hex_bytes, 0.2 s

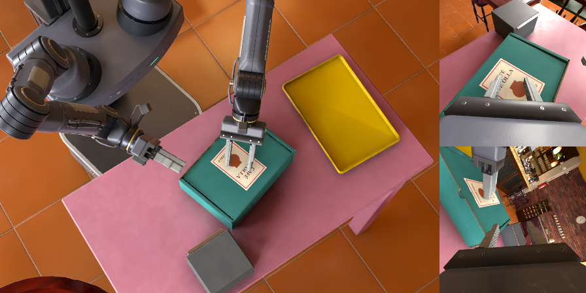R -141 1654 529, 86 20 -47, -2 -90 -43, 60. L 12 1715 555, -12 72 -69, -98 4 22, 48. Base. Camera 1813, -2 94 33, 100 2 0

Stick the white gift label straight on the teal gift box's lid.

80080080080080080073A84F80A7AA81081180A916800800800
